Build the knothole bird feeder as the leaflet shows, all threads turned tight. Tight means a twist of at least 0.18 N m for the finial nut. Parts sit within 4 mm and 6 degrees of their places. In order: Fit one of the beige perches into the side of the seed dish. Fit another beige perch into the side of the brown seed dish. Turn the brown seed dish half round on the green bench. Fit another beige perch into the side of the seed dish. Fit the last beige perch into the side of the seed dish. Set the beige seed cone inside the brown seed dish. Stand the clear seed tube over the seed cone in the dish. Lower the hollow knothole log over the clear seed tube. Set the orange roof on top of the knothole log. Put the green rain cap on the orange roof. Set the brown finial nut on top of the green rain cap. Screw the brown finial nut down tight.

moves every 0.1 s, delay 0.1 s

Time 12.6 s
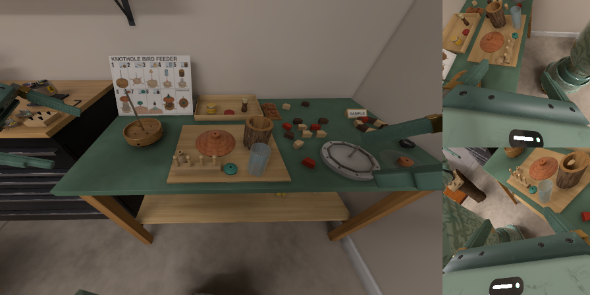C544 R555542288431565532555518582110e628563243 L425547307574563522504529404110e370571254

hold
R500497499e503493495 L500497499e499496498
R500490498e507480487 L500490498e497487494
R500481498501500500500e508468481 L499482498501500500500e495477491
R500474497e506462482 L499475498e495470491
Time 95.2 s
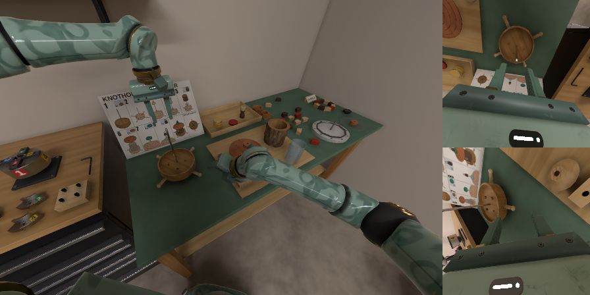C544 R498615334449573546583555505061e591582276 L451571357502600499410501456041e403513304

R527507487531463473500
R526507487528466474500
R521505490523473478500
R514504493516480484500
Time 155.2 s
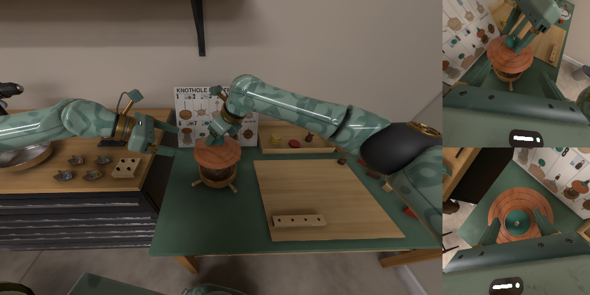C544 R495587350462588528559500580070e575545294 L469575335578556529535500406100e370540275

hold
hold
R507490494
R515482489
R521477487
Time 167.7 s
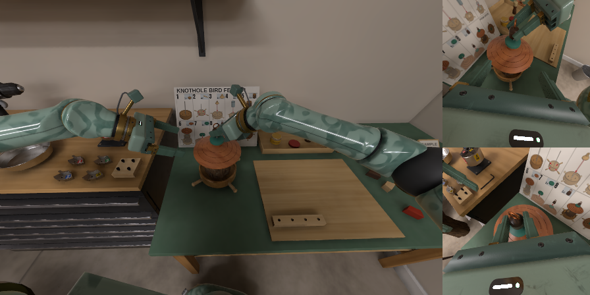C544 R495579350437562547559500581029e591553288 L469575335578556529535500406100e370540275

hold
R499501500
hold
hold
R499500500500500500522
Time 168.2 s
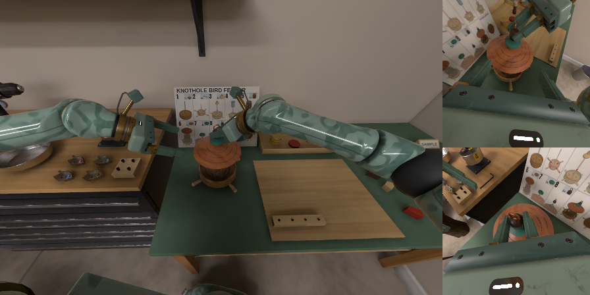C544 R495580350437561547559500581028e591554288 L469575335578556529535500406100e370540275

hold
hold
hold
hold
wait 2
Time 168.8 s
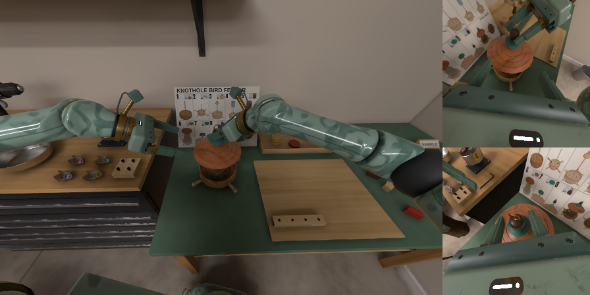C544 R495580350437561547559500581050e591554288 L469575335578556529535500406100e370540275

hold
R501499499
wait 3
R510495492 L502494500488492500500
R519490486 L503489501476483500497
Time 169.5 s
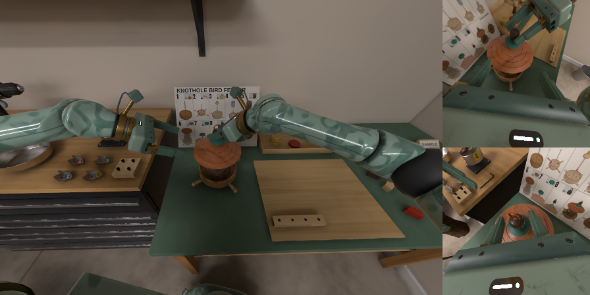C544 R495580350437561547559500581050e591554287 L469575335578556529535500406100e370540275

R526488482 L506484503467474500500
R527492482500501500500 L508483504463469500489
R529503482500504499500 L510483506462465500500e518479527
R530516481499508499495e515501487 L511485507462463501489e523475528
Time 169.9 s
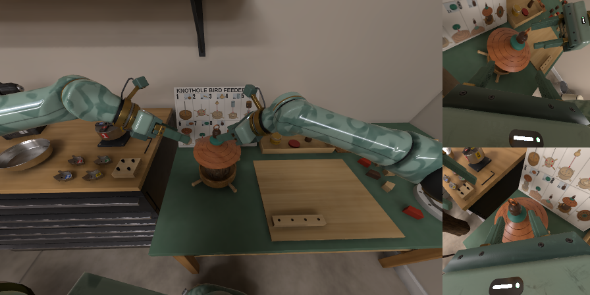C544 R506576343437561548560499580050e604552280 L472569336567570525566459437086e376533285

R526529476499511499500e522517479 L513487508465461502500
R520538473499512500495 L514490508467459503489
R514543472499512500500 L515492509469458503500
R509546474499512499500 L516495510471457504489
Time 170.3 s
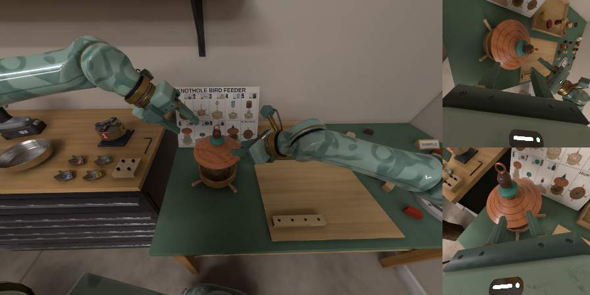C544 R515587334445562555571499571042e610558274 L477565339554582520584446498064e384525293

R506548477499511499500 L517498510473456505500
R503549480499509499500 L517499510475454506497
R500549484 L517501510478453506500
R498545488 L517503509480452507500e543483517
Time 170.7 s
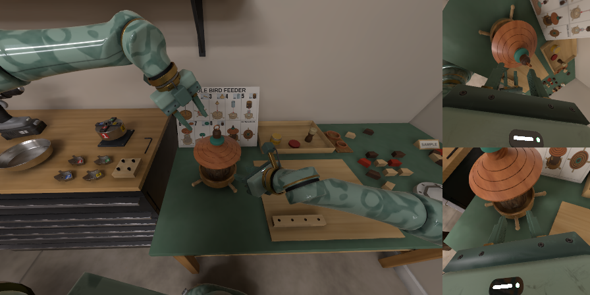C544 R518607325455564562581500559042e611573266 L483564343536592513566465567050e400518304

R497536492 L517506508483451508500
R498524496 L517506508485451509500
R499512499 L516507507488452510500
R499504499 L515508507490454510500
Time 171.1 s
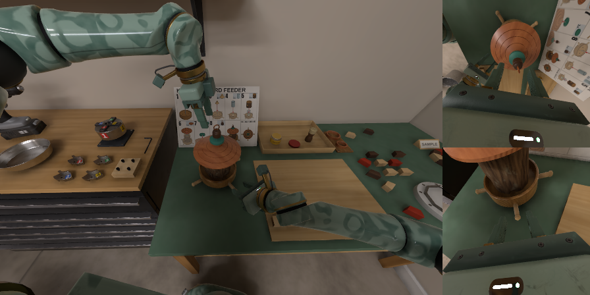C544 R517623321456564562581500558042e609582262 L491566347515599505499495600050e423511311

L512507505493462509500
L509505503496473507500
L504502501499486504500
L501500500500495501500
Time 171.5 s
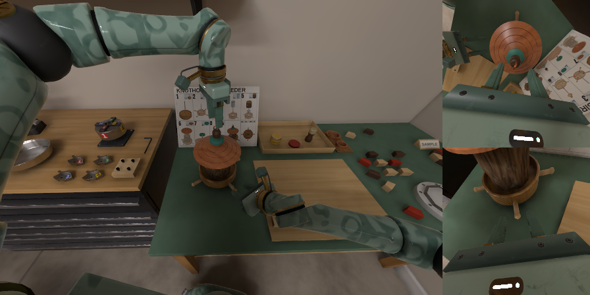C544 R516623321455564562581500558042e608582262 L496569349501600499452501588050e434511313

hold
hold
R500500500
hold
hold
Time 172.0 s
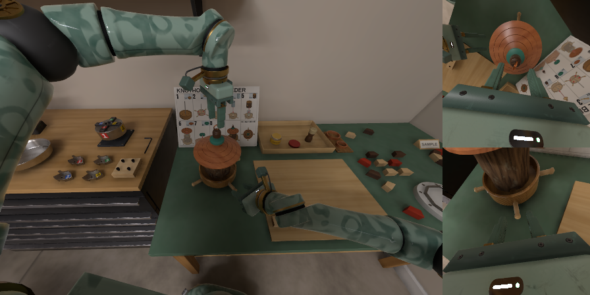C544 R516623321455564562581500558042e608582262 L496569350501600499451501587050e434511313

R495507506500500500494 L500508498500496499492
R491514513500500500493 L501517497500492499500
R490518514 L501523498500493500500
R491517511 L500522500
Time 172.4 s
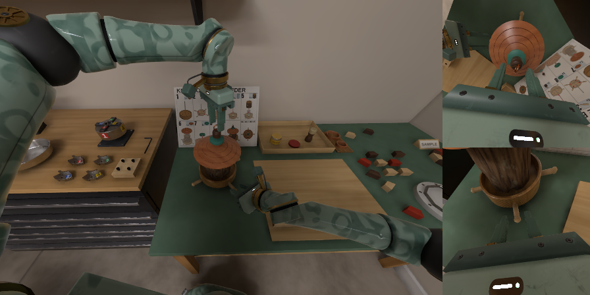C544 R514628325455564562581500558035e605584264 L497575349502600499444502583042e434514314

R494515508 L500520499
R496512505 L500516499
R497507502 L500510499
hold
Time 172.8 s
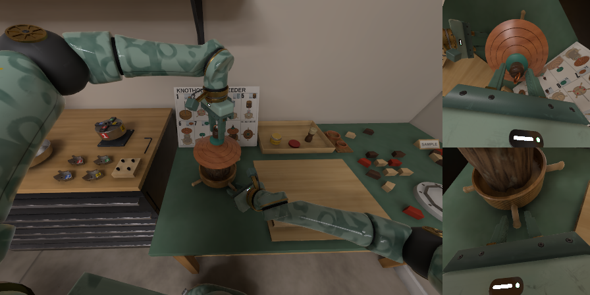C544 R512633328455564562581500558035e602586265 L497581349501600499444501583042e433517315

hold
R500499500500500500486 L500499500500500500460
L500499500500500500460
L500500500500500500460
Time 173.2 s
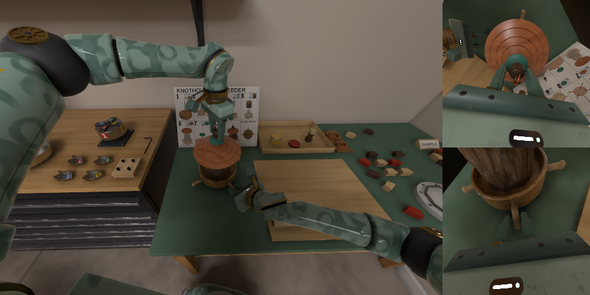C544 R511633328455564562581500558021e601586265 L497582349501600499444501583028e433518315

hold
hold
hold
L500500499500524500500
L500500499501547500500
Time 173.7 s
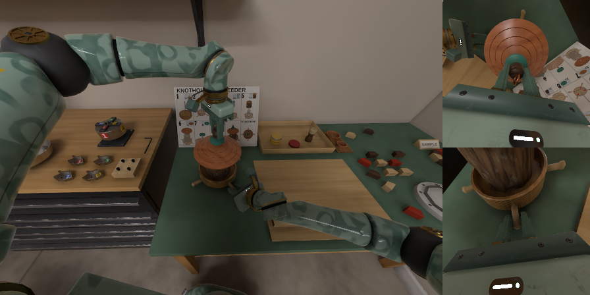C544 R511633328455564562581500558021e601586265 L497582349502600499454501589028e433518315

L500500499501558500500
L500500499501558500500
L500500499501559501500
L500500500501559501500
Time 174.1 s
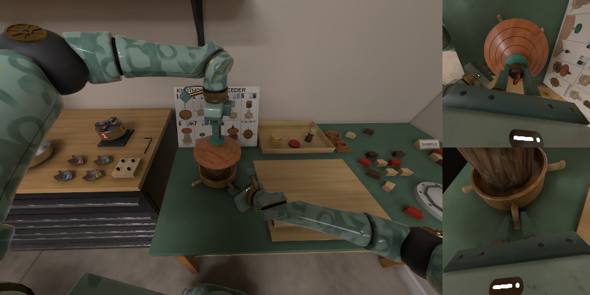C544 R511633328455564562581500558021e601586265 L497582349502600499525500597028e433517315

L500500500501559500500
L500500500501559500500
L500500500501559500500
L500500500501559500500
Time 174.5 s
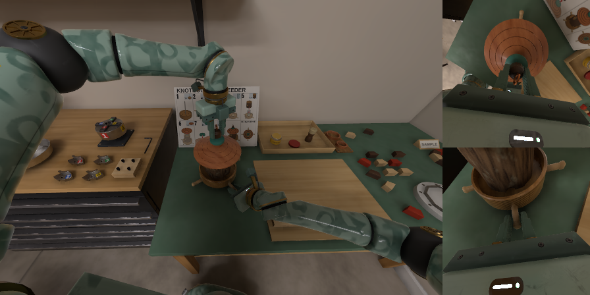C544 R511633328455564562581500558021e601586265 L497582349502600499593499536028e434516315

L500500500501559500500
L501500500501559500500
L501500500501559500500
L501500500500559500500
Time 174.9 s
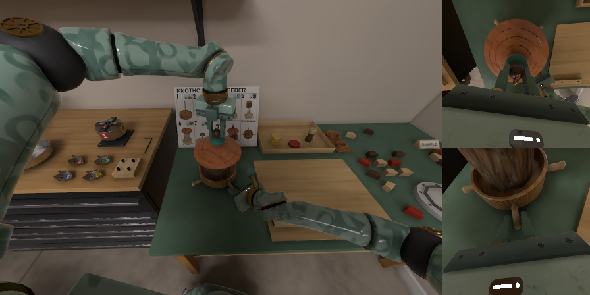C544 R512633328455564562581500558021e601586265 L497582349502600500593498463028e434515315

L501500500500559500500
L501500500501559500500
L501500500501559500500
L501500499501559501500
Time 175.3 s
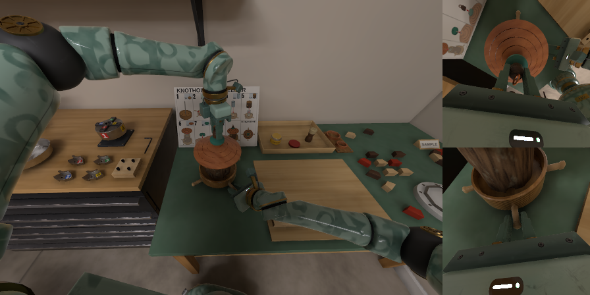C544 R511633328455564562581500558021e601586265 L497582349502600500534499406027e434515314

L501499499501559501500
L501499499501558500500
L501499499501558500500
L500499499501559500500
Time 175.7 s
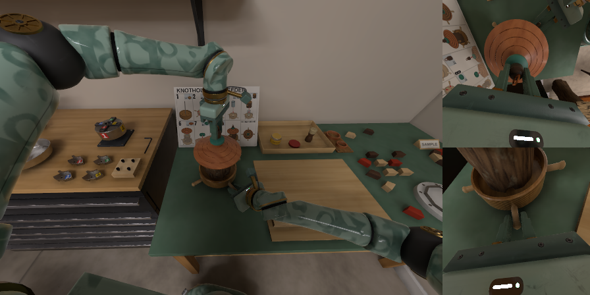C544 R511633328455564562581500558021e601586265 L497582349502600499444500417027e434514314

L500499499501559500500
L500499499501559500500
L500499499501559500500
L500499499501555500500
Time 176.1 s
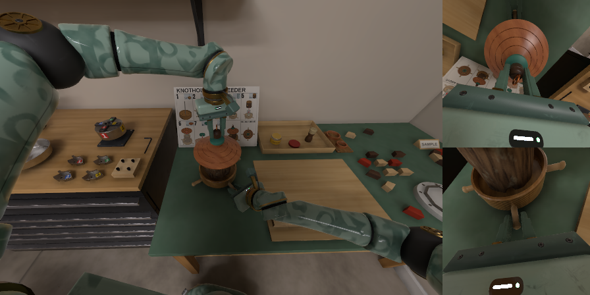C544 R511633328455564562581500558021e601586265 L497582349502600499401502487027e434514314

L500499499501536500500
hold
hold
hold
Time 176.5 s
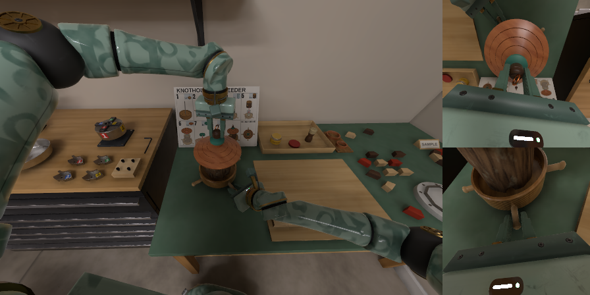C544 R511633328455564562581500558021e601586265 L497582349502600499402502519027e434514314

L500499499500500500513
hold
hold
hold
L500500500500487500500
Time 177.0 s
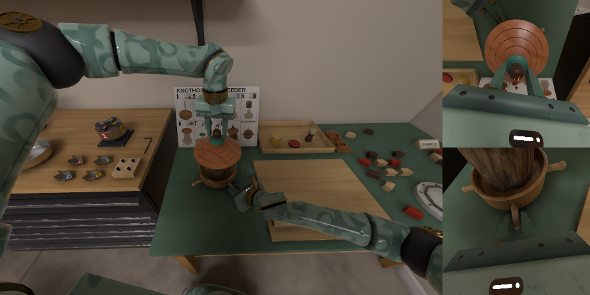C544 R511633328455564562581500558021e601586265 L497582349502600499402502519040e434514314

L500500500500465500500
L500500500500448500500
L500499499500442500500
L500499499500441499500
